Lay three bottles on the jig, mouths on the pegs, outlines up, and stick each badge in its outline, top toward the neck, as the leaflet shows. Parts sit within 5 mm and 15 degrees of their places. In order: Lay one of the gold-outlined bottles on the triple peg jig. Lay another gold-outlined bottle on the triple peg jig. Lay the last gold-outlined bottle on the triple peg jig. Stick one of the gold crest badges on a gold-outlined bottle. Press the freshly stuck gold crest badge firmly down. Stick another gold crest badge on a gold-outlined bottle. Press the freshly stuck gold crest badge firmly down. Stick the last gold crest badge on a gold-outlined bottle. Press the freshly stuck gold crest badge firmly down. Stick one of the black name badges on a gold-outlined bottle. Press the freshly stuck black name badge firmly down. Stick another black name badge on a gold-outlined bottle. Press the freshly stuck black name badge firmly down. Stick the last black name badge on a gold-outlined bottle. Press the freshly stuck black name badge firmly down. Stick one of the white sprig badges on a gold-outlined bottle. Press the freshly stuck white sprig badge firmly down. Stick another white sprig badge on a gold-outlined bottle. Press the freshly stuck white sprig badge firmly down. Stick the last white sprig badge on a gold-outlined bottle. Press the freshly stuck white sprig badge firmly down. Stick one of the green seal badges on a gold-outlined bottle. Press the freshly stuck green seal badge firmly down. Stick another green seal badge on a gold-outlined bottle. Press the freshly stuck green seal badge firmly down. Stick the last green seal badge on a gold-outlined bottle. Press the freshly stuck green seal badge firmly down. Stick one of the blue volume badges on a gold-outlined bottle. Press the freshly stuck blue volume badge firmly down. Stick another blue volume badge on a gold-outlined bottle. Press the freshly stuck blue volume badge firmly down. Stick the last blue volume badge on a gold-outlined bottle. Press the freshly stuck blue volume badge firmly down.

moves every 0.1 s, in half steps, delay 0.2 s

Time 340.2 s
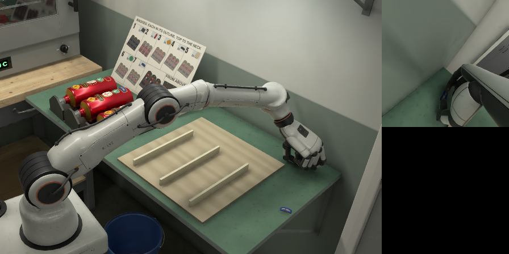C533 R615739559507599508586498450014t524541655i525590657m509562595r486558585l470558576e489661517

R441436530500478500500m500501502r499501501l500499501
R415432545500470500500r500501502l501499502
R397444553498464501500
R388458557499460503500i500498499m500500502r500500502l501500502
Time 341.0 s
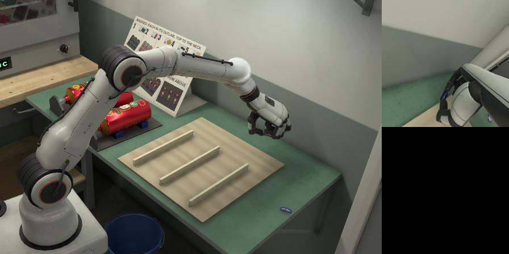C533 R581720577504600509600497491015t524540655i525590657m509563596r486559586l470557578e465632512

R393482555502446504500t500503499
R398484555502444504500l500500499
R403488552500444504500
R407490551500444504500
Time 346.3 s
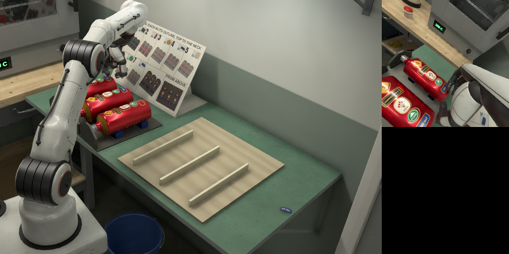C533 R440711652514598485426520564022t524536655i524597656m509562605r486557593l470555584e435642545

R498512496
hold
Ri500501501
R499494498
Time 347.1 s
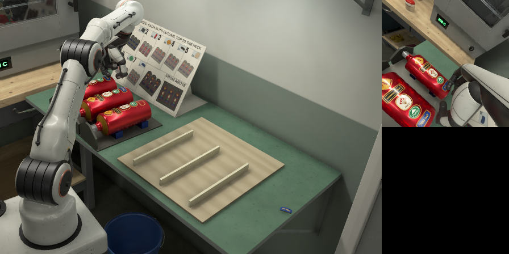C533 R440712652519597484426525563022t524536655i524597657m509562605r486557593l470555585e433641544

R497510499
R498508496
hold
hold
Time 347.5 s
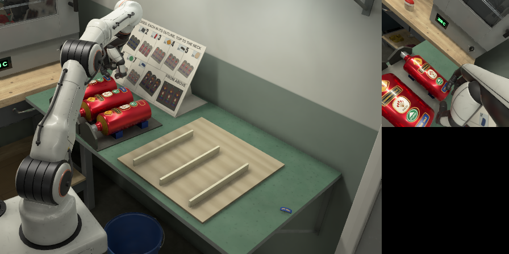C533 R439713653519597484427525563021t524536655i524596656m509562605r486557593l470555585e433642545

R504492494
R509478487t500503500i500498501
R529462468502504499500t500505500i500495500
R551454445502508499500
R574462423503512501500t500503500i500496500
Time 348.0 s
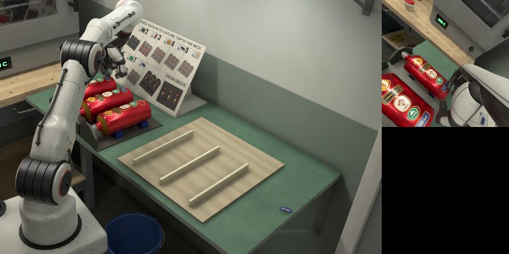C533 R440712652519597484426525563021t524537655i524597657m509562605r486557593l470555585e433641545

R588476410503514501500
R596488404503516501500t500498499i500498499
R596496404503516501500t500502498i501495498m500500498r500500498l500501498
R598502403503518501500t500498500i500499500m500500501r500500501l500501500
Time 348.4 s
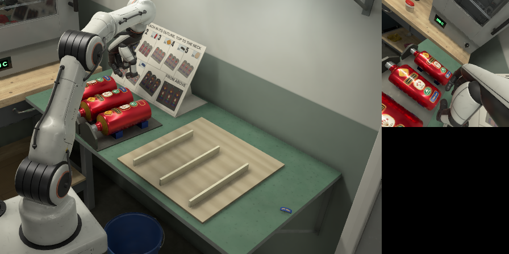C533 R456704637518597485432523570014t524542655i524592657m509562605r486557593l470555585e436629530

R594504405503520501500t500502500i500497499m500500499r500500499l500500499
R596508404503522501500t500501501i499502501m500500502r500500501l501500501
R596510404503524501500t500501501
R596512404503524501500
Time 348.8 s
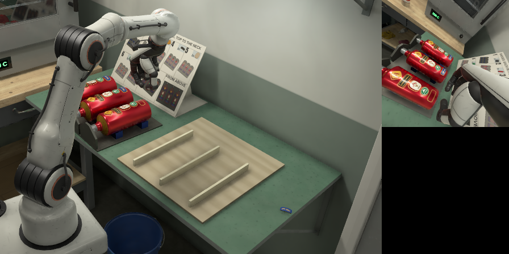C533 R477705617514598486442519579013t524541654i525590656m509561604r486557593l469556584e439620514

R596514404504526500500
R599516400504528500500
R594514403504528500500
R596516404504528500500
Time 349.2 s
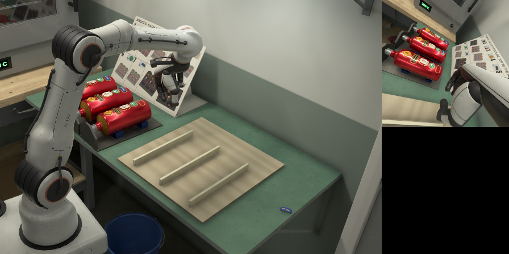C533 R498708596510599488458515590013t524542655i524591657m509561606r486557594l470556584e441616502

R594516405504530500500
R598520403504530500500
R598520403504530500500
R598520403504528500500
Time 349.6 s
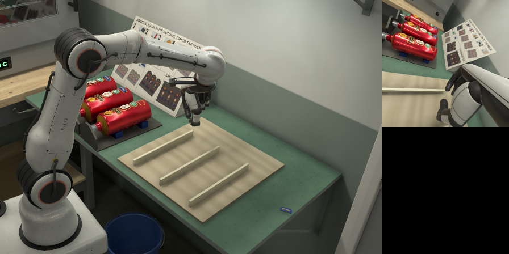C533 R519712575506599491479510597013t524542655i524591657m509561606r486557594l470556584e444616495

R594518405504526498500
R594520405504526498500
R596520404504524498500
R595520406504522500500
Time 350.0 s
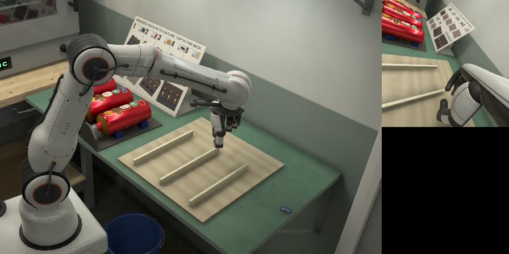C533 R541716554503600495500505600013t524542655i524591657m509561606r486557594l470556584e451617491

R593520407502522499500
R598522403502520499500
R595522406504518498500
R593524407504516498500
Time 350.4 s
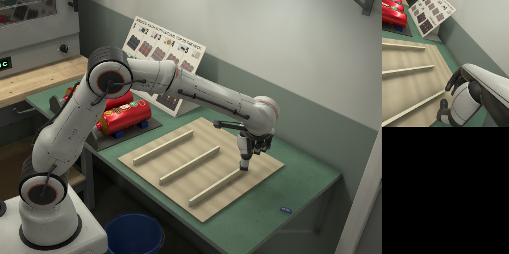C533 R562721533501600498518502598013t524542655i524591657m509561606r486557594l470556584e463623486

R592524408501516497500
R580524420501514497500
R567522435501510497500
R542516458
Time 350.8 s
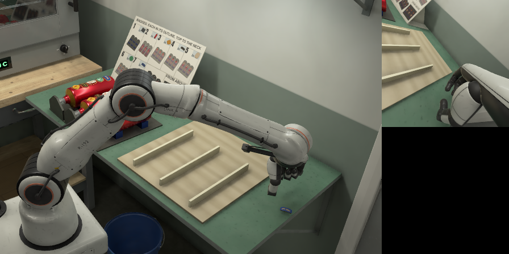C533 R583727512500600501531499595013t524542655i524591657m509561606r486557594l470556584e478633479

R520510482499502498500
R505502497
hold
hold
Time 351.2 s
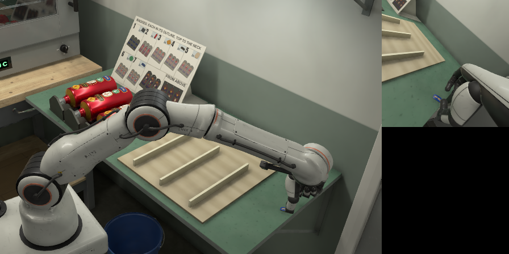C533 R593731502500600502535498594013t524542655i524591657m509561606r486557594l470556584e486642474

hold
R498498501
hold
hold
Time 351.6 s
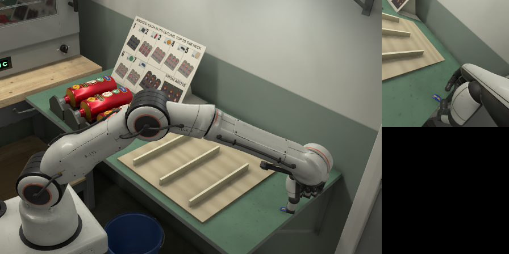C533 R594731502501600501535498594013t524542655i524591657m509561606r486557594l470556584e486642475

hold
hold
R495496504
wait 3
R494508501
R489518501
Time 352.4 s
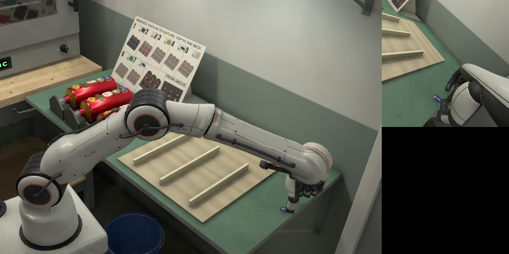C533 R593731502501600501535498594013t524542655i524591657m509561606r486557594l470556584e486641475

R487534501
R490542502
R492536502
R496522500
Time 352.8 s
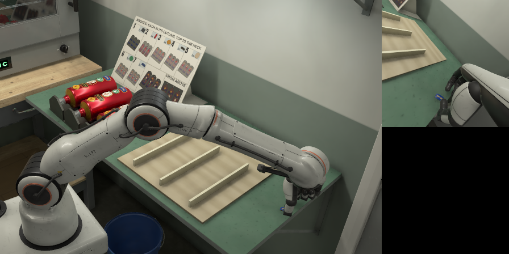C533 R592735502501600501535498593013t524542655i524591657m509561606r486557594l470556584e486641475

R497510499
hold
Rt500503500i500498500
Rt500508500i501492501
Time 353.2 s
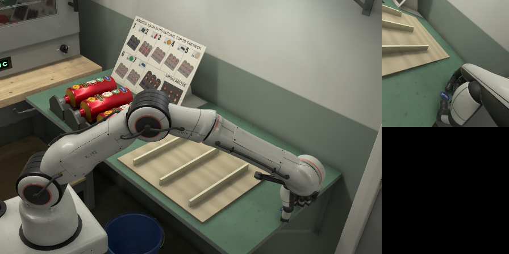C533 R591741503501600502535498593013t524542655i525591656m509561606r486557594l470556584e487642475

Rt500501500i500499500
Rt500502499i500498499m500501498r500500498l500500499
Rt501504498i501497498m500499495r500500496l500500496
Ri501495499m500499495r500500496l501500496
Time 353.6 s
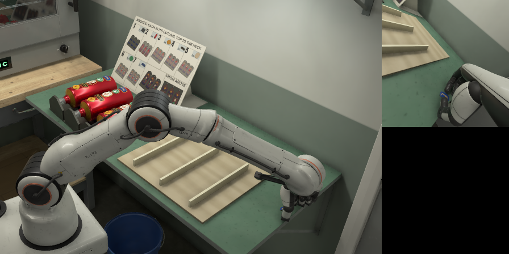C533 R592741503501600502535498594006t524547654i525587656m509561606r486557594l470556584e487642475

Rm500500495r500500496l501501496
Rt500502500m500500495r500500496l501501496
Rt500501500i500500501m500500496r500500496
Ri500499500m500500496r500501496l500501497
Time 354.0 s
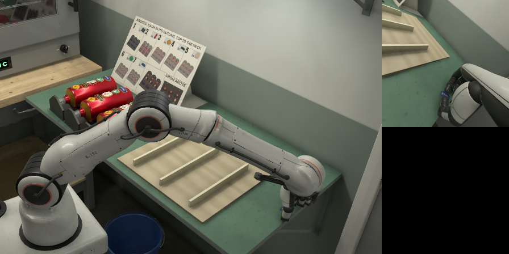C533 R591741503501600502535498594001t525550653i526583655m509561599r486557589l470556580e487643475

R498502501t500502500m500501498r499502498
R498504501i500498500
Rm500501500
Rl500500501
hold
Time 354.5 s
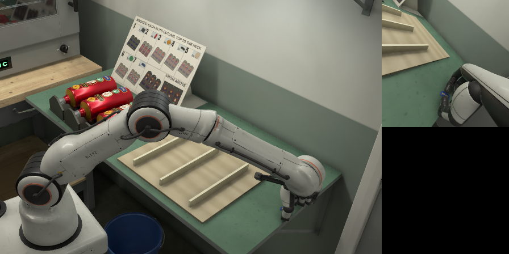C533 R592741503501600502535498593001t525550653i526583655m509562595r486558585l469558576e487643475

hold
R497502499
R496498500
R495492503
R492488506
R489488510t500502500i500498500
R482486517500502500500t500503499i500497499r500501499l501500499
R458472542500506500500t500504499i500496499m500501498r500501498l501500498
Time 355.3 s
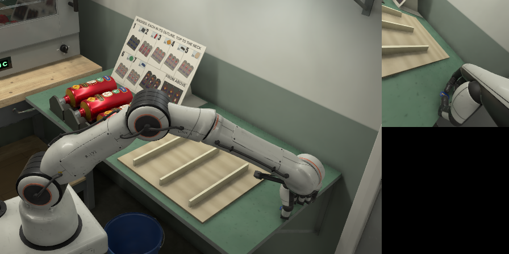C533 R591740503501600501535498594000t525551654i526583655m509562595r486559585l469558577e486642475

R433458565500510500500m500501497r500501497
R414452580498512501500
R405458585496516502500t501505498i501495498r500501498l500501499
R405464585496520502500m500500498l500501498
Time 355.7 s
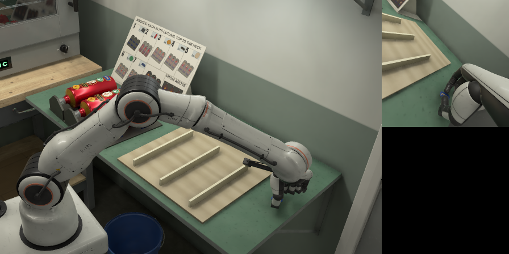C533 R583735512501600502540498592000t525551654i526582656m509563593r486559583l469558575e477633479

R402466588497520504500r500501498
R404470587497522504500
R406474582495522504500
R409476578497522504500
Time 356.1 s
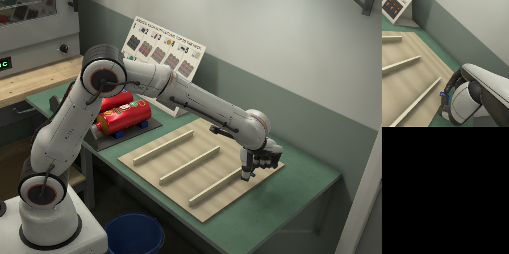C533 R562727531499600499553501585000t525551654i526582656m509563590r486560581l469559573e456619485

R411476578496520502500
R412478577497516504500t500506498i501494498m500501499r499501499l500501499
R416478575499514503500
R413480578499514503500
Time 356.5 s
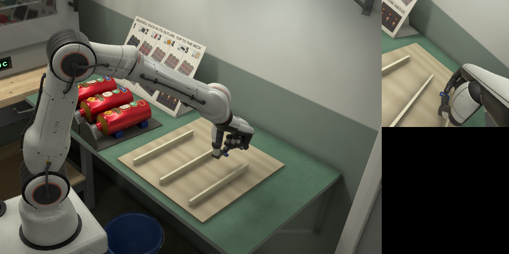C533 R542722549498600496566504575000t525551654i526582656m509563590r486560580l469559573e438613487

R412480577499512503500
R408480581499508503500t501504498i501496497
R406480582
R404482583t501503498i501497498m500499501r500500501l501499501
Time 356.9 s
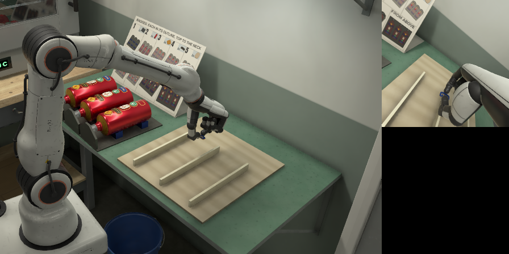C533 R523717566496600495574506567000t524552655i526582657m509564589r485561579l468560572e428611486

R404482583
R403482585i500497499m500499502l501499502
R400484587m500500502r500499502
R400486587m500500503r500499502l501499502
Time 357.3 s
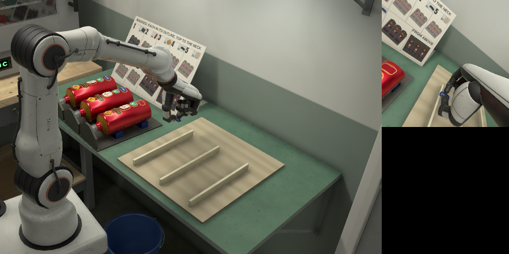C533 R502713585497600495575506566000t525551654i526582656m509563590r485561580l469559573e423610485

R403490585r500499502l501499502
R419496571m500499502
R433500556r500500501
R462504531
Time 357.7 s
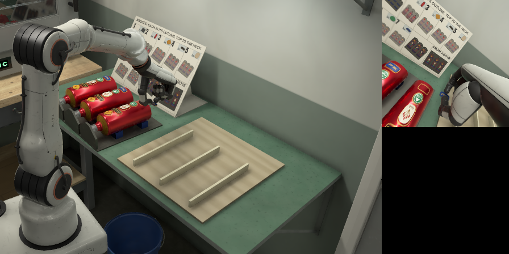C533 R480710604497600494575506566000t525551654i526582656m509563593r486560583l469558575e423611491

R485506511
R498504501
hold
hold
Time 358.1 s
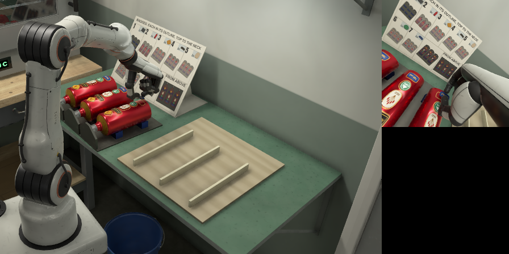C533 R470711613496600494575507566000t525551654i526582656m509562594r486560584l469558576e423612496

hold
hold
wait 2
R504498494
hold
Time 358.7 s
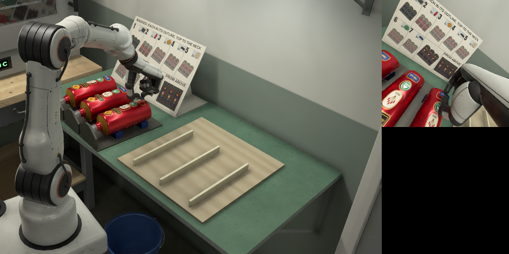C533 R470712613495600495574507566000t525551654i526582656m509562594r486560584l469558576e423612496

hold
hold
R499504498501502502500
R499512498499502503500t500503499
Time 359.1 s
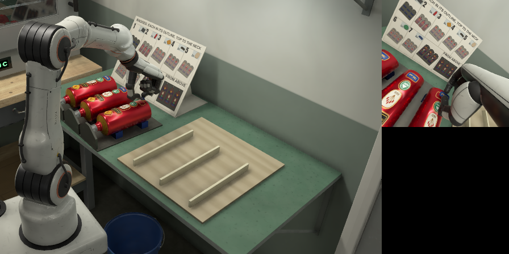C533 R471712613495600495574507566000t525551654i526582656m509562594r486560584l469558576e423612496

R499514498499500503500t500501500i500499500
R499512498t500499500i500501500
R499506498501500502500t500498500i500502500
Rt500497500i500503500
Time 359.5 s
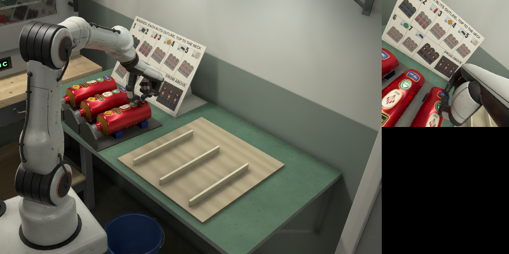C533 R470714613494600495575508566000t525551654i526582656m509562594r486560584l469558576e424612497

Rt500497500
R500496496t500495500i499505500m500499505r500499503l500499502
R496486491497500504500m500499508r500501505
R492480484494500507500m500500508r500501505l500499502
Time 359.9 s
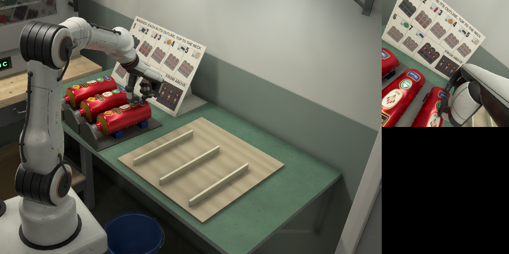C533 R470715613493600495575509566004t525548654i526585656m509562594r486559584l469558576e424612497

R487484473491500509500m500501506r500501504l500500502
R484496466489500510500m500500503l501500502
R490502478493500508500m500500503r500499502l501500502
R497506493494500507500r500499502l501500502
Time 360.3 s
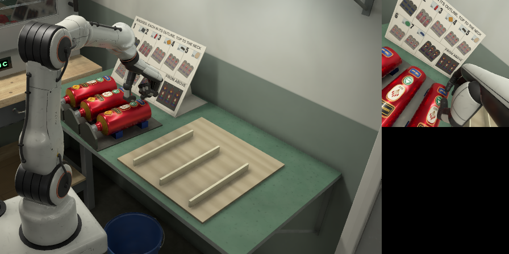C533 R468712609488599490574516565010t524545654i525589656m509562603r486560590l469557579e424612496

R501510497l500500502
R501512497r500499502l500500502
Rl500500502
Rr500499501l501500502
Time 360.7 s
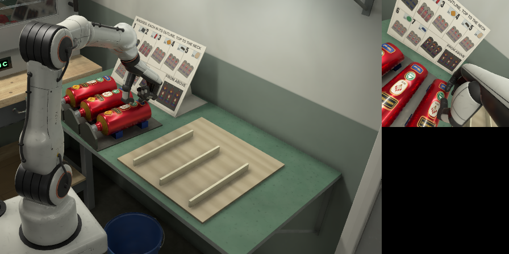C533 R467714607484598487574521565009t524545654i525588656m509561605r486559592l469557581e424612496

R499496498r500499501
R497488499i500501501l501499501
R495490503i500500501l500499501
R492498506
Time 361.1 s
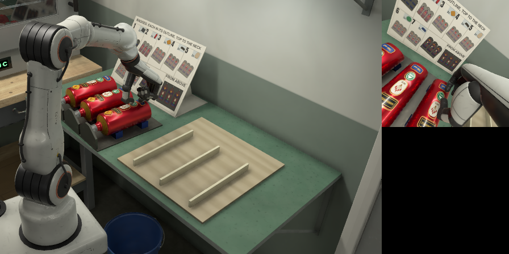C533 R466713607484598487574521564009t524545654i525589656m509561605r486558594l470556584e424612496

R494508505
R498512501
hold
hold
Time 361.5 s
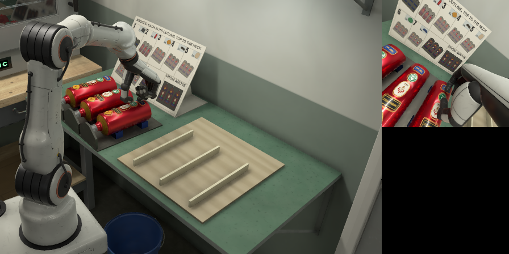C533 R465714608484598487574521564009t525545654i525588656m509561605r486557594l469555584e424612497

hold
R497492493
R496472486i499502501
R488440470
R482412453t500498500i500503499
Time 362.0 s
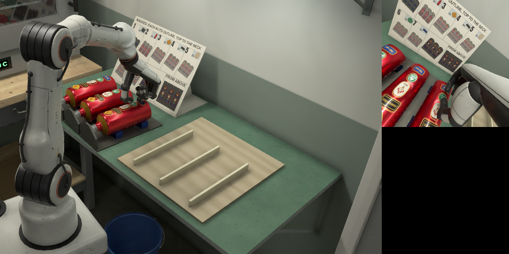C533 R465713608484598487574520564009t524545654i525588657m509561605r486557594l469555584e424612497

R475402437t499492500i499508499
R471402430t498487502i498512501
R472412431t496484511i497515512
R476428440t497485518i498516522
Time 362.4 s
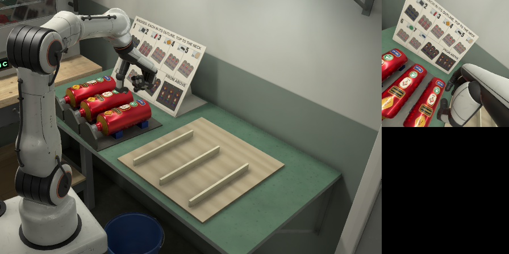C533 R461697599485598488574520564014t524542654i525592656m509562606r486557594l469555584e420610484

R482450458t502488518
R490470474t502494511
R497488488t501498504i500500501
Rt500499501
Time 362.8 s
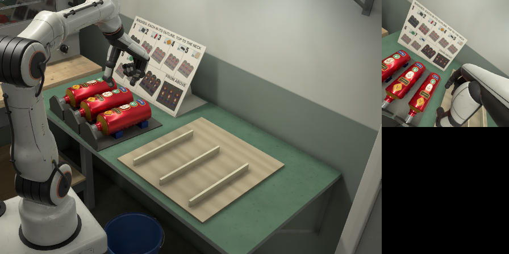C533 R456681587485598488574519564044t521522672i521613677m509562606r486557594l469555584e415611470

Rt499500500
Rt499499500
R501498497
hold
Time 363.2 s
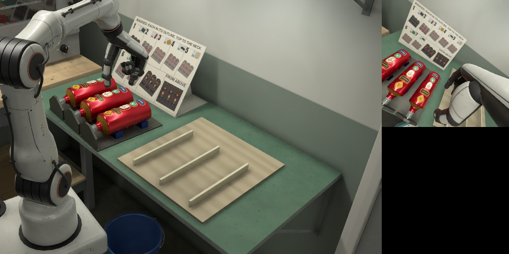C533 R455680585484598487574520564046t523520677i521613678m509562606r486557594l469555584e415611469

hold
R498504519t500503496i500495490
R494512543500496500500t501509488i502489480
R487522579502480499500t502511479i502490481
R481528606506464499500t501506486i502491489
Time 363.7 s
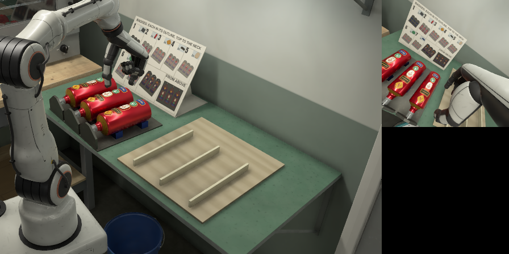C533 R455680587484598487574521564044t522520676i521611676m509562606r486557594l469555584e416610470

R481534615509454500500t500502492i501491497
R480534618512446501500t500506497i500497499
R481530611513444500500t500505498i500499499
R482528603516440501500t500504498i500496498m500500498r500500499l501500499
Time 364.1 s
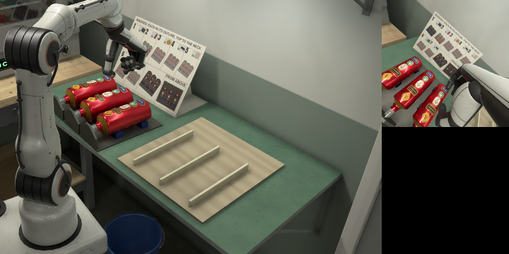C533 R452686608488598485556519581027t523531658i524597657m509562606r486557594l469555584e420611488

R485528595516440501500t500497499i500497500m499500500r500499500l501500500
R486526593516440501500t501502499
R485526591517440503500t501504499i500499500m500500501
R486528588515440504500t501511497i501492497m500500496r500501497l500501497
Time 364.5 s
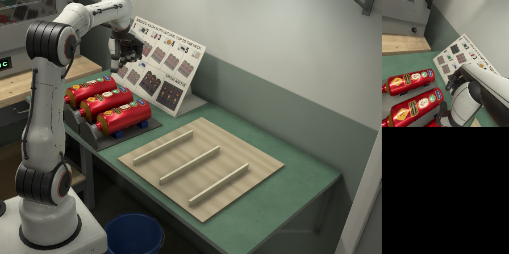C533 R448693632495599487514514598020t523536655i524593656m509561604r486557593l470555584e425615507

R486532588514444502500t500503500i500500501m500501500r500501500l500500501
R487532586512452503500t500503499i500497499m500500499r500500499l500500499
R488538574512456503500t500498502i499504502m500500503r500500502l500499502
R492552557510462502500i500502500m500500502
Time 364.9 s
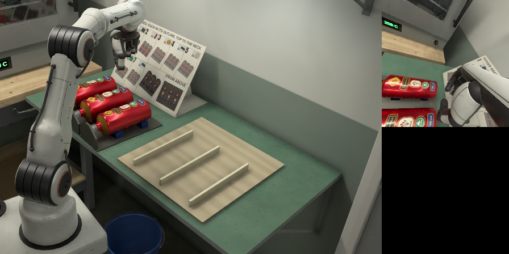C533 R445700652499600493469506595011t524543653i525589655m509561603r486557592l470556583e432626527

R490566531510466502500
R490584507510468502500t500499500i500501500
R495576494507478501500
R498552490503490501500
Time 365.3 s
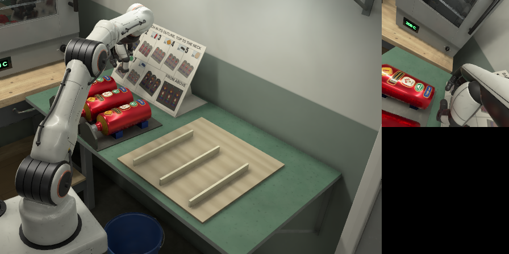C533 R442712666499600498442501581015t524541655i525593656m509562605r486557594l470555585e437641543

R497522493
hold
hold
hold
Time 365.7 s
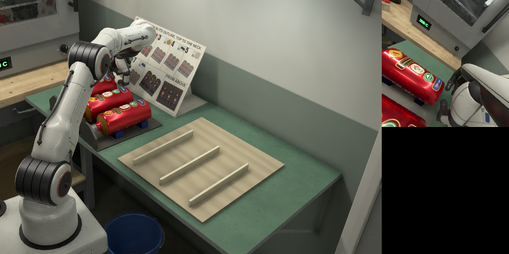C533 R441724665499600501433499574016t524540655i525593656m509562606r486557594l470555585e438644545

R501498497
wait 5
R496496497
hold
hold
R501498497
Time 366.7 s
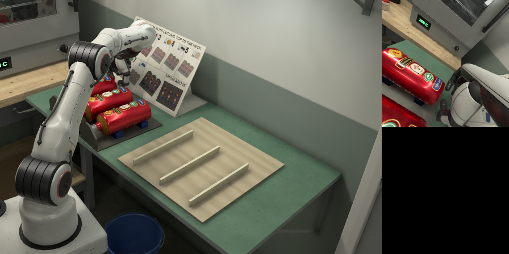C533 R441724665499600501433499575016t524540655i525593656m509562606r486557594l470555585e438644545

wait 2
R498498496
R495498494
R493496490
R493496490
R494496492
